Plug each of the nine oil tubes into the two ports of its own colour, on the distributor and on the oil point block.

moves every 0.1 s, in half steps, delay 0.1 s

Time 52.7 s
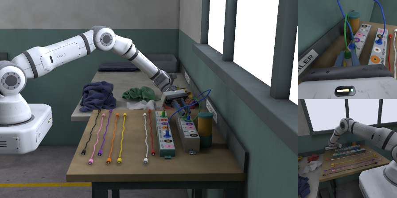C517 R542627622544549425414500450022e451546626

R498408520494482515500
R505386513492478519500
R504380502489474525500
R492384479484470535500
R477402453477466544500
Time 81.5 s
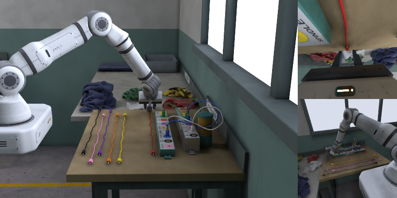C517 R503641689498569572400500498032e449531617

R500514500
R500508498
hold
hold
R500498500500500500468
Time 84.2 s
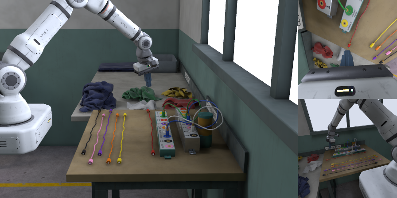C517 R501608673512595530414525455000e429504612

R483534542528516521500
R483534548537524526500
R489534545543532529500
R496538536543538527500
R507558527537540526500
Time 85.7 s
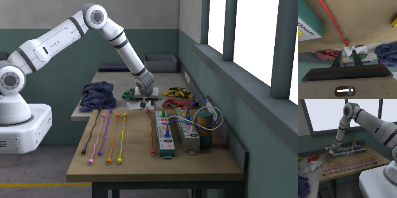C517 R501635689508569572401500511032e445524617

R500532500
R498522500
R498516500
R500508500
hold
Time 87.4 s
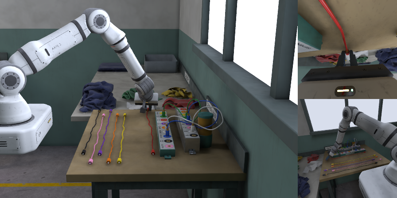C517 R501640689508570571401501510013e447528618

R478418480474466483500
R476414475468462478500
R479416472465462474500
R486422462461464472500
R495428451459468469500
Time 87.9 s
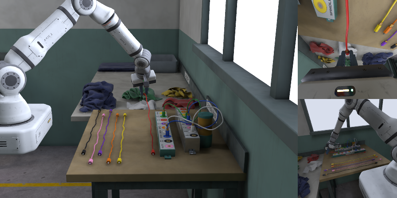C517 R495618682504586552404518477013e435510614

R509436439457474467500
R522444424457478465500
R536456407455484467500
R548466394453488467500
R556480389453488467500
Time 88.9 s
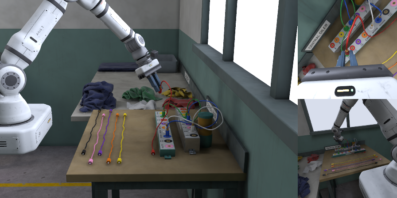C517 R514606638549586484438522425013e424498607

R511592493459462486500
R508594503465462488500
R506580503479472494500
R506556501490484497500
R504528498
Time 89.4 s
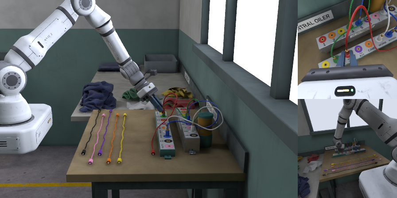C517 R517629636563574477465502406013e433511617

R502510500498498500500
R500500500
hold
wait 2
R502502500
R504506498
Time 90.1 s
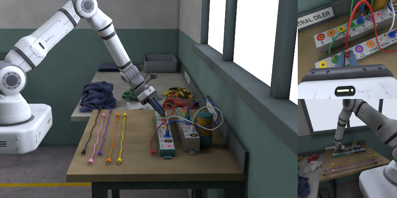C517 R517631636564573478467500406013e435513618

R504506498500502498500
R502504498
R500506500
R500510500
R500514500
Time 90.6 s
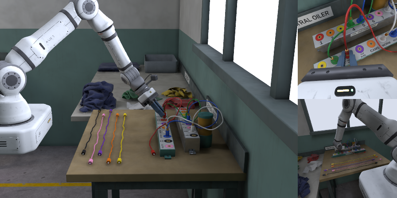C517 R518633636564573477466501406011e436515619

R500520500500500502500
R500528500500500504500
R500534500501500506500
R500542500503498508500
R498550500503498510500
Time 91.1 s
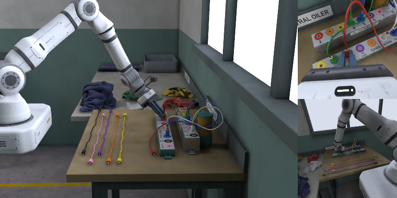C517 R518635636565572477465501406011e437517620

R498550500
R500538500
R500518498501500508500
R500498498500500504500
R500494498500500502500
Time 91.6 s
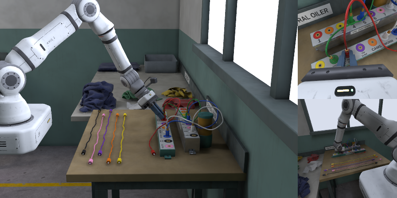C517 R518636636565573477466500406011e438517620

hold
hold
R498498500
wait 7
R500500500500500500511
hold
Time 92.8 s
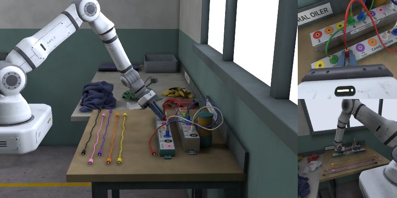C517 R518636636564573477466500406011e437517620

hold
hold
hold
hold
R496494502
R485476504498498500500
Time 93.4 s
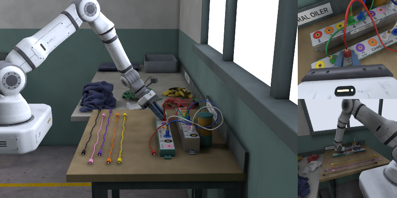C517 R518636636564573477466500406022e437517620

R475454507494492499500
R473424509484482502500
R477400508472470503500
R480384502463462504500
R479382494459460506500
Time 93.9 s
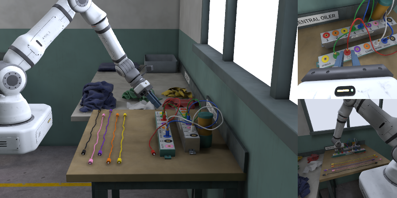C517 R512620638567571477479488403022e428506617

R475394473455462511500
R469412448450464517500
R462434422448468521500
R456454401447470526500
R452470386448474533500
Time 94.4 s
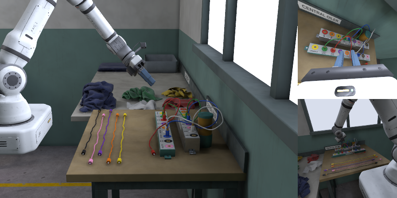C517 R504594627567568471517448416022e412490604

R453484376450478535500
R459498375451480541500
R469506380453480545500
R484516390456480550500
R495524399460478552500
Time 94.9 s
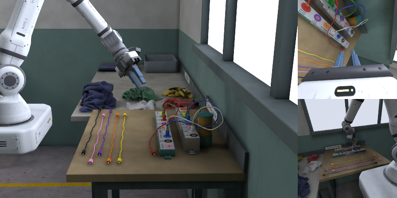C517 R493590595551572453555431453022e405484591

R508532410466478557500
R517538419470476557500
R528546429476474558500
R535552435482472558500
R537560440486472557500
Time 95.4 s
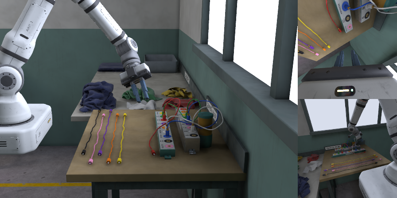C517 R495599571525575439591461488022e419489588

R532568447490474551500
R522578462494482536500
R513580477498488520500
R505568490499494510500
R500550498500498502500
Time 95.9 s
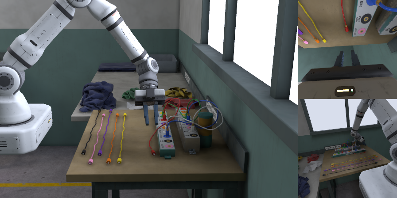C517 R503619559506577436600499509022e440504586

R500526502
hold
hold
hold
R502518504500492500500
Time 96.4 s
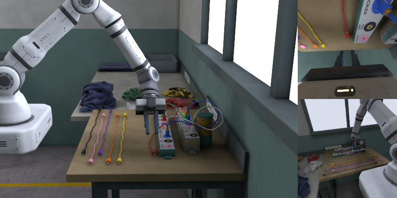C517 R503626559506577436600500510022e443508586

R501538506502486500500
R502550504502490500500
R500550502500494500500
R500544500
R500536500
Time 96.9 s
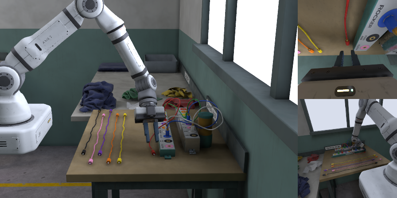C517 R503635560511577437599501517022e447513588

R500530500
R500526500
R500520500
R500514500
hold
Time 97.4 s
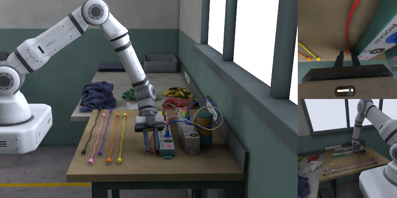C517 R503643560511577437598501518022e452518588

hold
R498500500500500500478
hold
R500500500
hold
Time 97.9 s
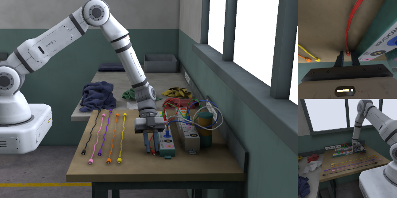C517 R503644560511577437598500518017e452519588

hold
hold
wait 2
R498474502500504496500
R495446508501510488500
R490422517505520474500
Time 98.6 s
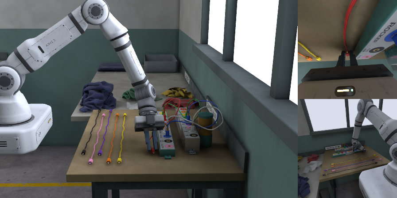C517 R503641560511577437599498516013e451517588

R485412527508532463500
R484408533509540453500
R486410537512542449500
R497418544516542447500
R511426551518540446500
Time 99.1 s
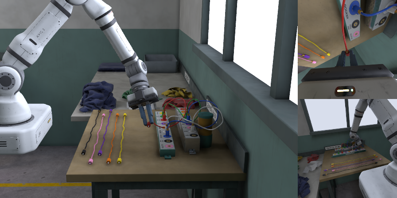C517 R500617569522576439589459482013e435500590

R528436561520538446500
R541444571522536446500
R556452580526536446500
R569462588530536447500
R576472595532534449500
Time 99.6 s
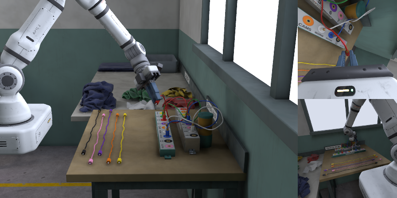C517 R510601588539573444547432444013e425495595

R578478601534534449500
R571486608535534451500
R562494613537534454500
R551504620541534456500
R539514623543532456500
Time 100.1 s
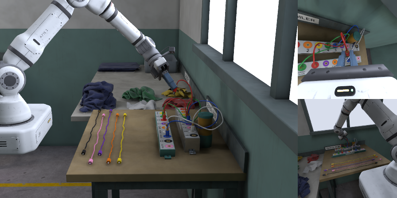C517 R529597617553569451493446416013e431503606

R527524624542530460500
R517534623542530464500
R516546610539528470500
R518556592535522474500
R520568556524514482500
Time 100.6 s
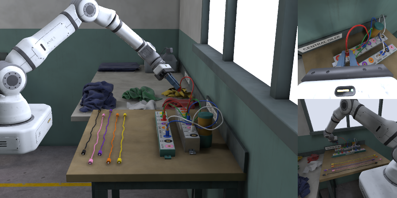C517 R536606649563566460456489411011e436517622

R522574524513508491500
R520568502506504497500
R517554494502500498500
R509530493
hold
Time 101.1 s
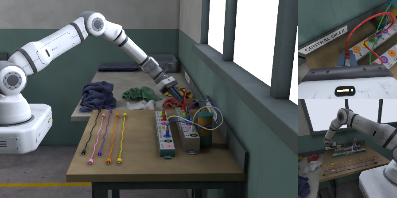C517 R541623654565566462450500413011e442532629

hold
hold
hold
R500502498
R502506496
R502508496
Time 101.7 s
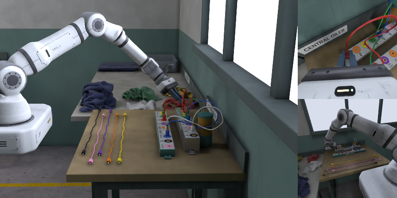C517 R541624653565566463450500413011e443532629

R502506498
R500506500
R500508500
R500516500502500500500
R500526500502500502500
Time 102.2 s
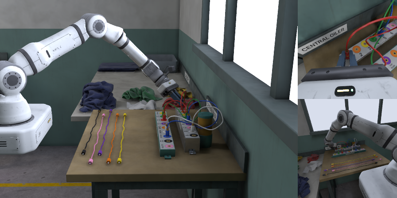C517 R542626653566565463450500413011e443534629

R498536500502500504500
R498546502503500508500
R498556502
R498566502505498513500
R498558500
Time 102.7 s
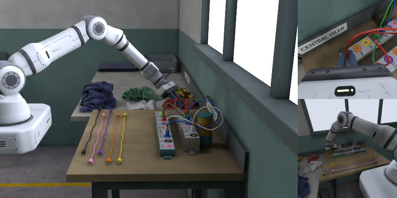C517 R542628653566565463450501413011e444536630

R498552500
R500526498501500508500
R500500498500500504500
R500494498500500502500
hold
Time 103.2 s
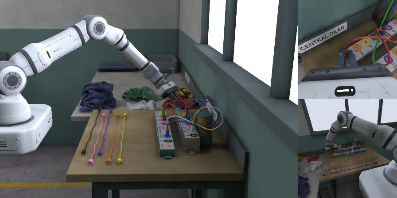C517 R542628653565566463450500413011e444535629

hold
R498498500
hold
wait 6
R500498500500500500511
hold
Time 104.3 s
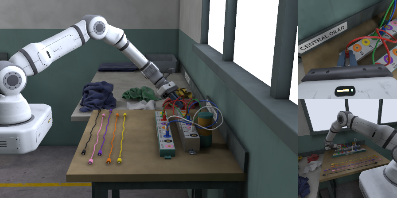C517 R542628653566566463450500413011e444535629

hold
hold
hold
R490490503
R479474510502502502500
R472450515513508507500
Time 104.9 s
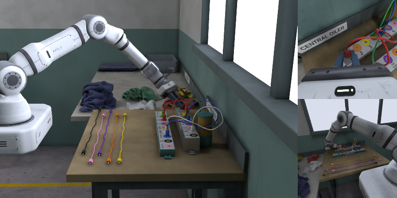C517 R541627654565566463450500413022e443534629

R476426516526516517500
R476416514537520526500
R470418515545518533500
R449430523548512537500
R424448532548506541534
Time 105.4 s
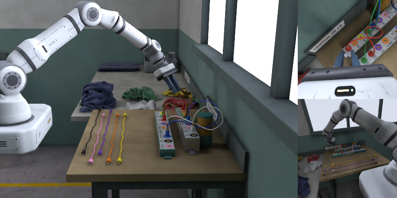C517 R533609658548584475438512422022e438520622

R399466539547500545500
R380482546547496547500
R372496547547498547500
R371506542547500547500
R378516535547504547500
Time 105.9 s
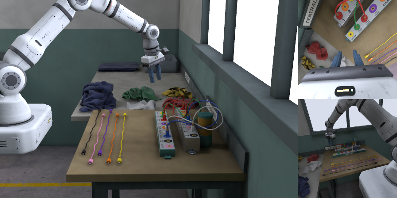C517 R506600669509598517431518430040e430505612

R391522526549510546500
R406530518550518544500
R417536509546524543500
R430544500542532539500
R440550496539538534500
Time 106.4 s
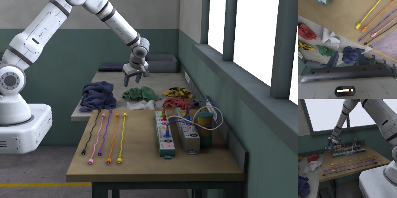C517 R478607675478578558416515448056e429501606

R449554490531542529500
R455556489524546523500
R459562488516546516500
R463568486511542511500
R475566489505532507500
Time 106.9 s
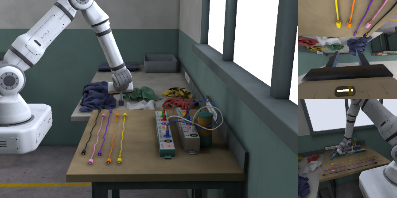C517 R464622673491555583401503488056e435506606

R489558493500516504500
R496536498
R500514500
hold
hold
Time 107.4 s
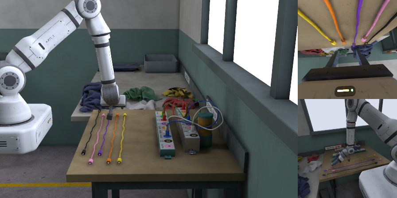C517 R461634671502553585400499503056e440513610

R500500500500500500468
hold
hold
hold
hold
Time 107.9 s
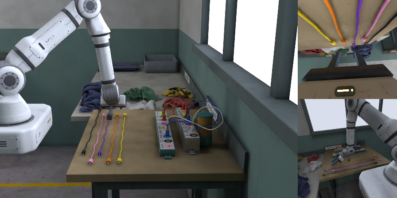C517 R461634671502553585400499503041e440513610

hold
hold
R506508501
R514524503500500498500
R514536503
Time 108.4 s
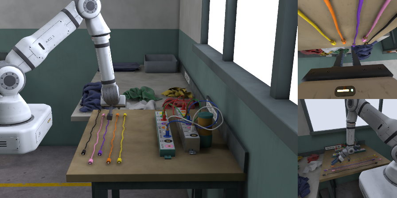C517 R461635671502553585400499503024e440514611

R506536503
R502528500
R500520500
R500512500
hold
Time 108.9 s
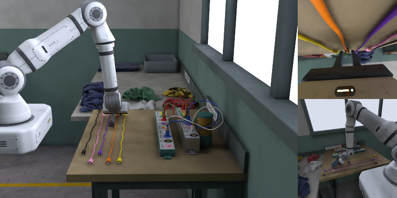C517 R463643672502553585400500503024e445521613

hold
R498498500500500500476
hold
R500500500
hold
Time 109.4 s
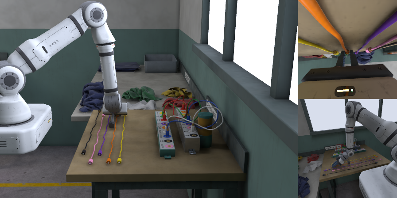C517 R463643672502553585400500503014e445522613

hold
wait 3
R501480494500498500500
R500454486498494502500
R499430472496486502500
R499416458492478501500
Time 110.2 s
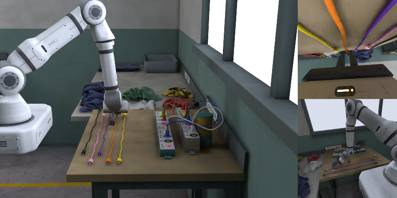C517 R463639670500553585400500501013e444518611

R502406444484472496500
R507404434479470492500
R520408430471470485500
R536416425464472478500
R557424422459478471500
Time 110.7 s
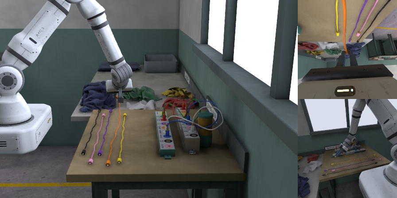C517 R465615655485567573403503476013e428497595

R573434419457484469500
R589444419455488467500
R601454420453492467500
R609464421453496467500
R611474423453498467500
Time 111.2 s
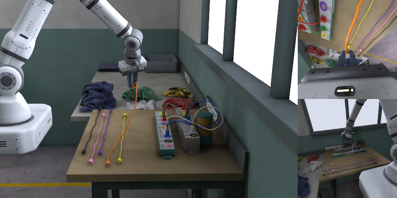C517 R485598633498592539411516458013e416488588

R604490429451498467500
R593510436449496468500
R576538450448492474500
R558564462450486479500
R537590478453480485500
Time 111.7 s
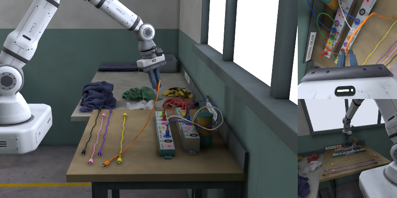C517 R511598615524597496418519446013e423492591

R517608492459478490500
R508610499464476494500
R506602503472476495500
R504580500482482496500
R504556500490488499500
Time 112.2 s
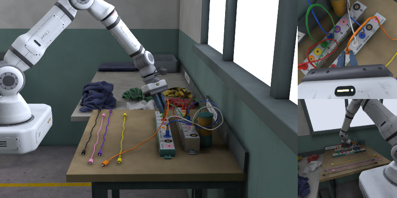C517 R517624612537587469432503427013e437506603

R502528498
hold
hold
hold
hold
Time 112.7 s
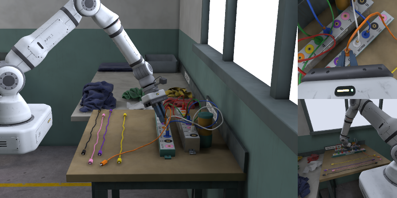C517 R517632612539586467436500423012e440511605

hold
hold
hold
hold
hold
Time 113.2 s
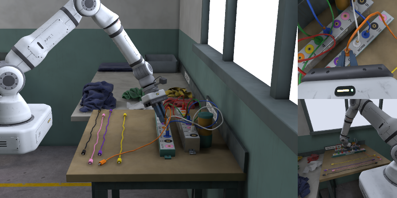C517 R517632612539586467436500423012e440511605

hold
R502502500
R502506498
R502506498
R500506498500500498500
R500506500
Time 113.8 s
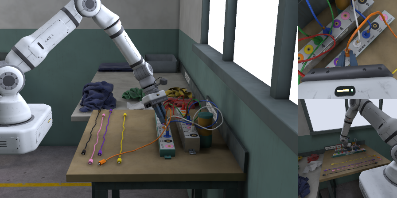C517 R518633611539586467436500423012e441512606

R500510500
R500518500500500502500
R500526500502500502500
R500536500504500504500
R500544500503500506500
